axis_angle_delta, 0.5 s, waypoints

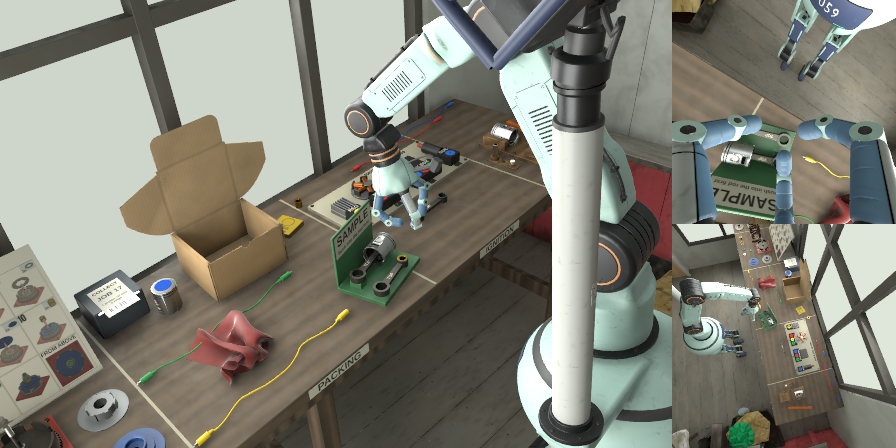R 374 8 202, -30 -9 -95, -3 100 -9, 40, tips 0 -35 137, 21 12 133, -21 12 133. Base. Camera -290 789 947, 62 -53 -58, -71 -70 -11

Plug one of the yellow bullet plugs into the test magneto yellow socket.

position: 6.1 16.0 -6.9; rotation: -0.84 -0.46 0.27 20.9; gripper: 2.7; thumb: 0.0 1.4 -0.5; index: -0.4 -0.3 0.0; middle: 0.4 -0.3 0.0
